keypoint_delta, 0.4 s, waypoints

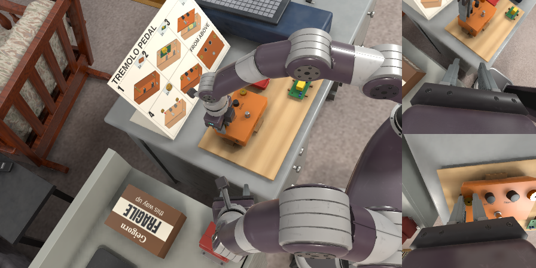R -128 996 511, -1 100 0, 42 0 91, 20. L -87 901 270, -1 73 68, 100 1 0, 44. Base. Camera 1827, -18 88 44, 98 19 0

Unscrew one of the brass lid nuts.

R500500500482500494518500507 B500500500
